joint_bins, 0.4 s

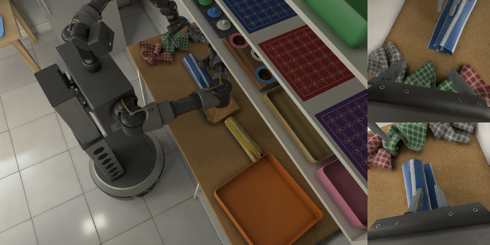R joints 89 18 -101 75 -46 16 71, 631 -17 911, 8 57 -82, 99 -14 0, 30. L joints 104 34 -118 93 -39 12 66, 624 170 939, 22 -44 -87, -98 -9 -20, 110. Torso joints 712. Base. Camera -63 -752 2175, 27 35 -90, 82 -57 2

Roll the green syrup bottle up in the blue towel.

130 128 129 130 126 128 129 70 128 128 128 128 128 128 128 254 128 128 128 128
